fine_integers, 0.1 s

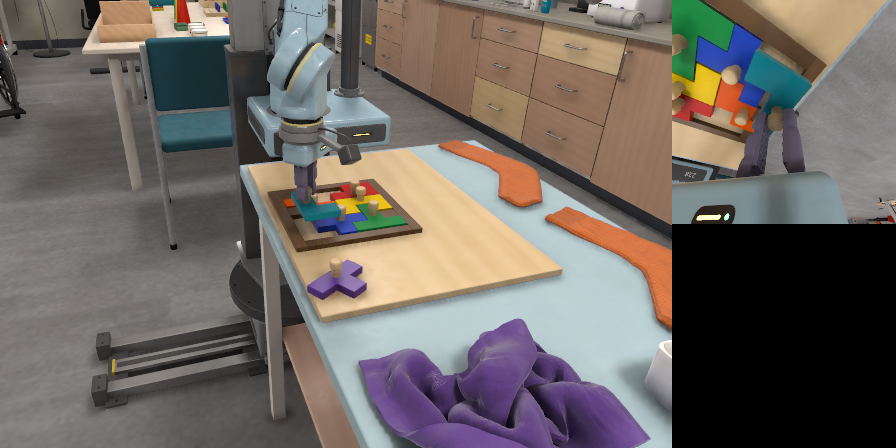R 641 -147 87, 0 0 -100, 70 -72 0, 16. Camera 1371 -343 437, -83 29 -47, 32 95 1
64130,-14724,8698,-29089,-11840,-89,1592

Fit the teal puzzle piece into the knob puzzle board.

64126,-14707,8532,-29076,-11871,-91,0
